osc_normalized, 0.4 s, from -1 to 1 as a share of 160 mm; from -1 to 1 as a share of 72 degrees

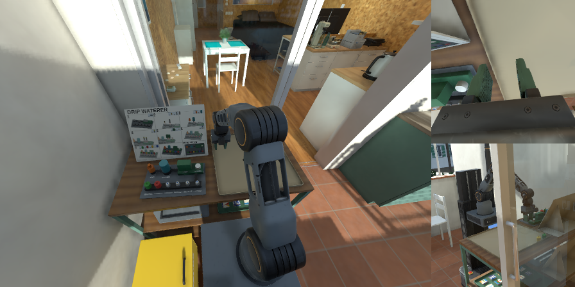R 546 65 104, 1 0 -100, -2 -100 0, 40. Base. Head -7 47. Camera 19 157 693, 68 -8 -73, -12 -99 0

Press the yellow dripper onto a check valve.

[0.564, -0.325, -0.056, -0.001, 0.005, 0.012, 0.16, 0.000, 0.000, 0.000, 0.000, 0.000]
